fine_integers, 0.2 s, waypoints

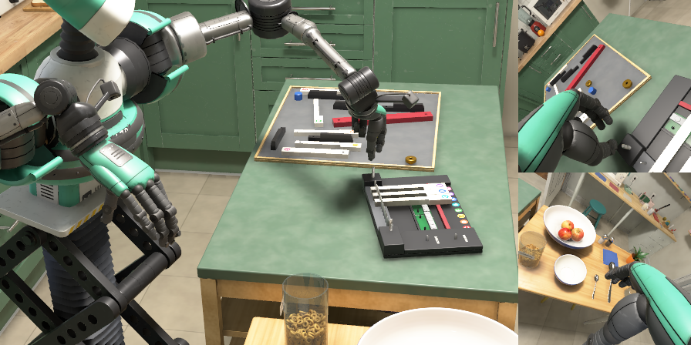R 403 -331 269, 0 0 -100, 100 1 0, 96, tips 15 -12 123, 21 106 124, 4 106 125, -13 107 122, -28 104 102. L 510 380 89, -3 2 -100, 14 -99 -3, 21, tips 15 -29 125, 23 -65 125, 6 -65 126, -10 -40 66, -22 -40 59. Base. Camera 1086 -1215 915, -42 78 -46, 89 45 -4
40267,-33113,26920,22110,22304,91,9600,1496,-1206,12306,2110,10566,12423,396,10633,12532,-1253,10669,12162,-2814,10437,10222,50952,37968,8889,-31103,-2229,489,2149,1496,-2861,12458,2348,-6531,12536,633,-6488,12552,-985,-3985,6588,-2167,-3958,5905,0,0,0

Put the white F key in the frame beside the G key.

40255,-33174,26918,22106,22292,86,9600,1492,-1200,12307,2112,10562,12425,393,10631,12533,-1256,10666,12164,-2815,10434,10224,46987,42572,8856,-31151,632,450,2122,1509,-2816,12456,2347,-6538,12534,631,-6465,12550,-988,-3976,6587,-2151,-3960,5911,4,-23,0
